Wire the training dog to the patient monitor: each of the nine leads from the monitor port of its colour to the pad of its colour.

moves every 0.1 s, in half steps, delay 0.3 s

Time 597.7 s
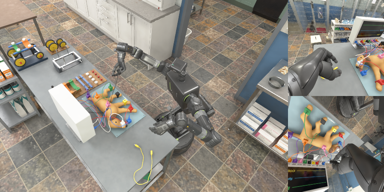C550 R452776536442538428558581496001t513535624i516557626m507545563r490543556l478542551e495785620 L527800432452574547570500571015t515474624i515432626m506457574r490460566l479461559e633809415

R506554536488522469500
R504558530488522469500
R503560522488524471500
R503564518486524471500
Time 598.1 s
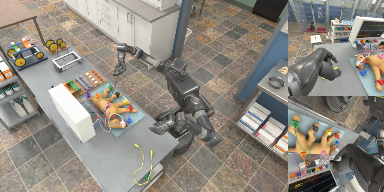C550 R453786546439544435572566477001t513535624i516557626m507545563r490543556l478542551e497793631 L527800433452574547570500571015t515474624i515432626m506457574r490460566l479461559e633809415

R505566512486524471500
R503566508486524469500e518532535
R502566502486524469500e518526531
R502566500486524469500
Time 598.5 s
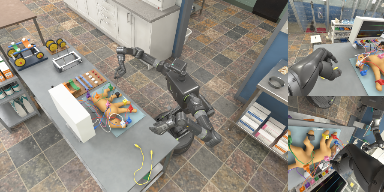C550 R454798550438552441578547460001t513535624i516557626m507545563r490543556l478542551e499801639 L527800433452574547570500571015t515474624i515432626m506457574r490460566l479461559e633809415

R502566498488522471500
R502564500488524471500
R502566500486524471500
R502566500486522471500
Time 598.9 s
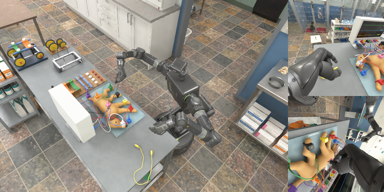C550 R454813551441560446578525443001t513535624i516557626m507545563r490543556l478542551e503807645 L527800433452574547570500571015t515474624i515432626m506457574r490460566l479461559e632809415

R502562500491516481500
R502552500495508490500
R502536500t505525490
R502520498
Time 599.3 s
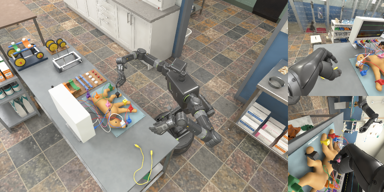C550 R454826551445567449571504429001t513535624i516557626m507545563r490543556l478542551e506812649 L527800433452574547570501571015t515474624i515432626m506457574r490460566l479461559e632809415

R502508500
hold
hold
hold
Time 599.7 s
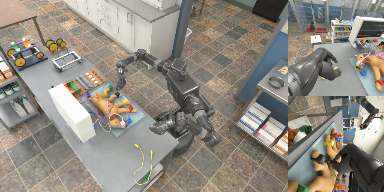C550 R454835551447568450568500427001t513535624i516557626m507545563r490543556l478542551e507815651 L527800433452574547570500571015t515474624i515432626m506457574r490460566l479461559e632809415

hold
R502498500
R502498498
hold
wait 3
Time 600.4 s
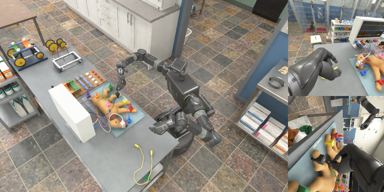C550 R454835550447568450568500427001t513535624i516557626m507545563r490543556l478542551e507815651 L527800433452574547570500571015t515474624i515432626m506457574r490460566l479461559e632809415

R502508502496500494500
R502518504489500491500
R500520504492500493500
R500514504
R500510502
R502510500
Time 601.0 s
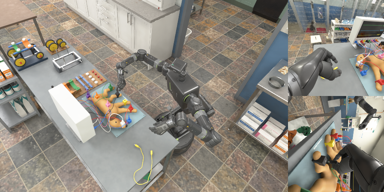C550 R455838550449568447568494427001t513535624i516557626m507545563r490543556l478542551e507816651 L527800433452574547570500571015t515474624i515432626m506457574r490460566l479461559e632809415

R500508500
R500510502
hold
hold
